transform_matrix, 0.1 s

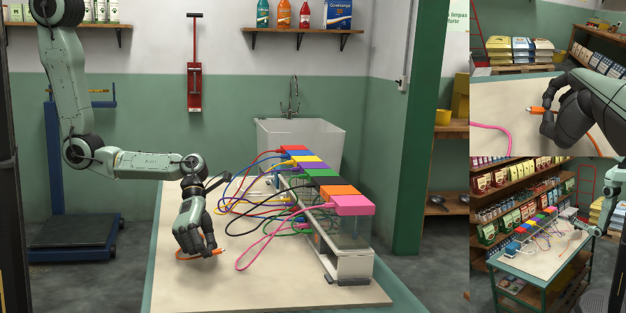R 388 -401 54, 27 -38 -88, -76 -65 5, 0, tips 22 46 128, 31 64 130, 8 54 75, -13 51 66. Base. Camera 31 -1440 595, 37 90 -24, 93 -37 2
matrix: 0.596 -0.756 0.271 0.388 -0.653 -0.653 -0.384 -0.401 0.467 0.052 -0.883 0.054; gripper: 0.000; thumb: 0.022 0.046 0.128; index: 0.031 0.064 0.130; middle: 0.008 0.054 0.075; ring: -0.013 0.051 0.066
base: 0.000 0.000 0.000

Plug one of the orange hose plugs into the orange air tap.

matrix: 0.610 -0.739 0.287 0.398 -0.640 -0.673 -0.370 -0.398 0.466 0.042 -0.884 0.058; thumb: 0.024 0.059 0.121; index: 0.027 0.052 0.123; ring: -0.013 0.051 0.067
